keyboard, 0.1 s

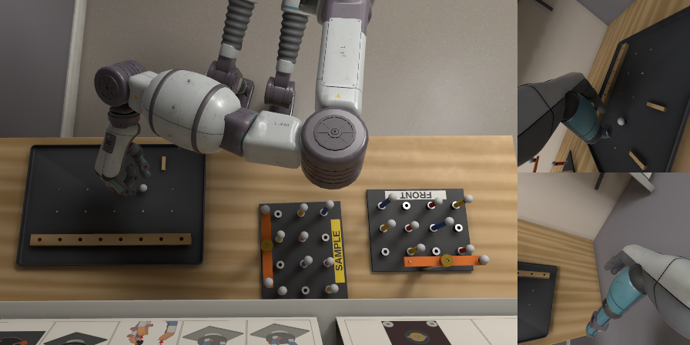R -647 838 318, 0 100 0, -47 0 -88, 119, tips 21 -14 152, 30 130 154, 6 130 155. L -279 1075 277, 32 90 -29, 53 9 84, 15, tips 21 -33 153, 23 -83 155, 9 -54 93. Camera 1154, 0 96 27, 100 0 0

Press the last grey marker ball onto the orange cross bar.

L> f1 x1
